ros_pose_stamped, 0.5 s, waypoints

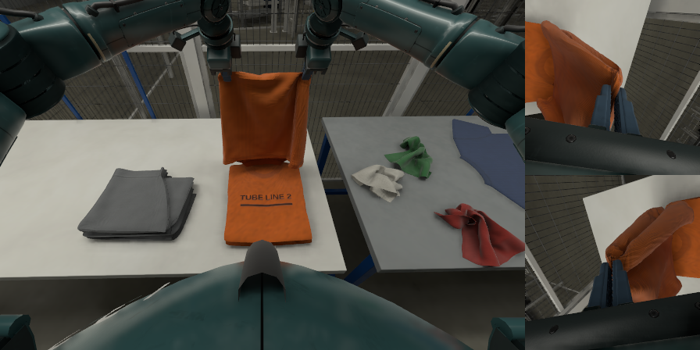R 683 -120 1195, 55 2 -84, -84 -2 -55, 4. L 677 95 1195, 54 2 -84, 84 2 54, 7. Base. Head 0 48. Camera 108 0 1422, 67 0 -74, 0 -100 0
right_pose: {position: {x: 0.6832, y: -0.1202, z: 1.1950}, orientation: {x: -0.687, y: 0.668, z: -0.196, w: 0.207}}
right_gripper: {position: 0.0035}
left_pose: {position: {x: 0.6768, y: 0.0948, z: 1.1952}, orientation: {x: 0.671, y: 0.686, z: 0.203, w: 0.195}}
left_gripper: {position: 0.0069}
base: {forward: 0.0000, left: 0.0000, turn_left: 0.000}
head: {pan: -0.002, tilt: 0.839}

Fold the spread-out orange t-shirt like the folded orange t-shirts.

right_pose: {position: {x: 0.7304, y: -0.1184, z: 1.1801}, orientation: {x: -0.677, y: 0.659, z: -0.224, w: 0.237}}
right_gripper: {position: 0.0000}
left_pose: {position: {x: 0.7242, y: 0.0970, z: 1.1797}, orientation: {x: 0.662, y: 0.677, z: 0.232, w: 0.224}}
left_gripper: {position: 0.0041}
base: {forward: 0.0000, left: -0.0002, turn_left: 0.000}
head: {pan: -0.003, tilt: 0.839}
